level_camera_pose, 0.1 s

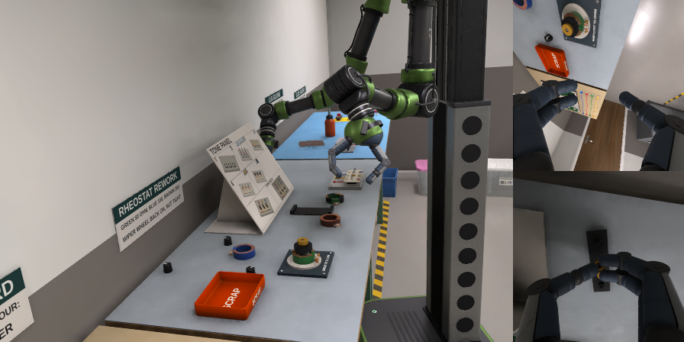R -10 531 1831, -12 99 -1, 6 2 100, 0, tips 0 -9 129, 12 9 131, -12 7 130. L 200 342 1057, -31 87 -39, 94 23 -25, 56, tips 0 37 134, 12 -36 136, -12 -36 136. Base. Camera 572, -2 28 96, 100 9 0
R498633708488599499506502600000t500500500i500500500m500500500 L550586514469587461594523475056t500500500i500500500m500500500 B500500500

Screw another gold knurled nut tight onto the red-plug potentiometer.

R501630707474597498473495596000t500503498i500495497m500498499 L550586514469587461594523475055t500499500
